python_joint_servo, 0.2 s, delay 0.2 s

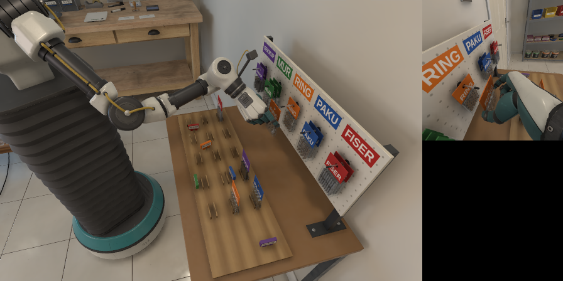R joints 15 40 79 -14 -77 132, 472 -656 234, 62 -35 -71, -50 -87 -1, 38, tips 15 11 125, 15 84 126, 6 45 63, -10 43 55, -22 42 51. Torso joints 450. Base. Camera -71 -941 716, 48 51 -71, 72 -69 -1
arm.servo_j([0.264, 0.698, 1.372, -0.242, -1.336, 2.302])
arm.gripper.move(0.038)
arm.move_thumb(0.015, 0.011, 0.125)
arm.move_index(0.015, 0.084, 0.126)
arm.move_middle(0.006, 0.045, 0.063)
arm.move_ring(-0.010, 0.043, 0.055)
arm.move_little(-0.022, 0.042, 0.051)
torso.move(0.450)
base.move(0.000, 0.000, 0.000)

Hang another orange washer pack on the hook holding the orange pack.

arm.servo_j([0.303, 0.680, 1.329, -0.268, -1.329, 2.285])
arm.gripper.move(0.023)
arm.move_thumb(0.016, 0.033, 0.122)
arm.move_index(0.017, 0.062, 0.123)
arm.move_ring(-0.010, 0.044, 0.055)
